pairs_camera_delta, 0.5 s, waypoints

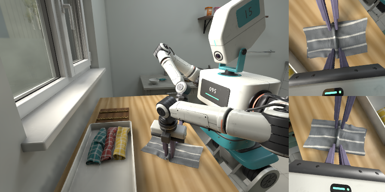R 149 215 752, -18 98 -10, -91 -13 40, 15. L 109 250 668, 12 82 55, 91 13 -39, 15. Base. Camera 485, -1 -94 -34

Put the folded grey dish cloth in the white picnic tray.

R: position x=+2 y=-1 z=-3 rotation rx=+0.1 ry=-0.2 rz=-0.2 grip=+14 | L: position x=+4 y=-4 z=-1 rotation rx=-0.2 ry=+0.4 rz=+0.0 grip=+14 | base forward=-1 left=+0 turn_left=+0.0
